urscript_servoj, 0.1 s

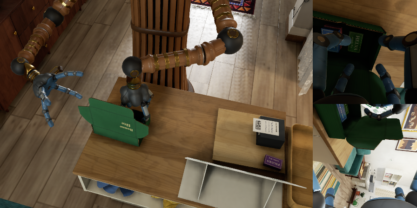R joints 70 45 -74 86 113 -65 -29, 749 -262 1025, 37 90 -24, 72 -11 69, 195, tips 0 -137 159, 138 0 162, 0 137 162, -138 0 161. L joints 26 77 -91 91 76 -90 25, 710 39 977, 1 1 -100, -76 65 0, 87, tips 0 53 178, 53 0 179, 0 -53 179, -53 0 179. Torso joints 401. Base. Camera 1537 283 2119, -61 -11 -78, -19 98 1
servoj([1.2243, 0.7785, -1.2986, 1.5093, 1.9775, -1.1360, -0.5075]) # right
rq_move(0) # right
set_thumb([0.000, -0.137, 0.159]) # right
set_index([0.138, 0.000, 0.162]) # right
set_middle([0.000, 0.137, 0.162]) # right
set_ring([-0.138, 0.000, 0.161]) # right
servoj([0.4529, 1.3389, -1.5809, 1.5849, 1.3191, -1.5668, 0.4298]) # left
rq_move(142) # left
set_thumb([0.000, 0.053, 0.178]) # left
set_index([0.053, 0.000, 0.179]) # left
set_middle([0.000, -0.053, 0.179]) # left
set_ring([-0.053, 0.000, 0.179]) # left
set_torso([0.401])
set_base([0.000, 0.000, 0.0000])

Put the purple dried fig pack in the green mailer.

servoj([1.2248, 0.7784, -1.2983, 1.5082, 1.9779, -1.1370, -0.5087]) # right
set_middle([0.000, 0.138, 0.161]) # right
set_ring([-0.138, 0.000, 0.162]) # right
servoj([0.5594, 1.3350, -1.5794, 1.6060, 1.3179, -1.5841, 0.5002]) # left
rq_move(143) # left
set_thumb([0.000, 0.053, 0.179]) # left
set_index([0.054, 0.000, 0.179]) # left
set_base([0.000, 0.000, 0.0001])
